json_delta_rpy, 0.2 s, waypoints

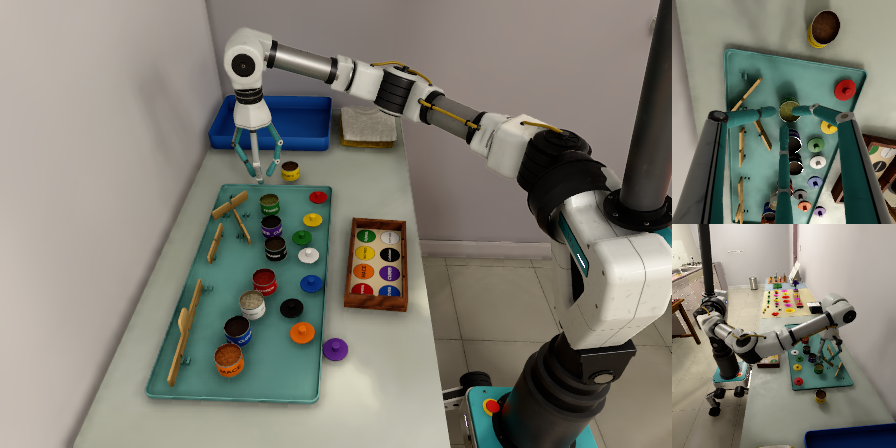R 695 -398 113, -1 0 -100, -93 37 1, 28, tips 0 -20 199, 18 10 200, -18 10 200. Base. Camera 482 488 753, 2 -74 -67, -100 -3 0

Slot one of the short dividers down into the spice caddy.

{"arm": {"position": {"x": 11.0, "y": 0.8, "z": -0.6}, "rotation": {"roll": 0.0, "pitch": -0.5, "yaw": 19.6}, "thumb": {"thumb_x": 0.0, "thumb_y": -0.1, "thumb_z": 0.4}, "index": {"index_x": 0.4, "index_y": -0.3, "index_z": 0.3}, "middle": {"middle_x": -0.2, "middle_y": 0.3, "middle_z": 0.1}}, "base": {"forward": 0.0, "left": -0.1, "turn_left": 0.0}}
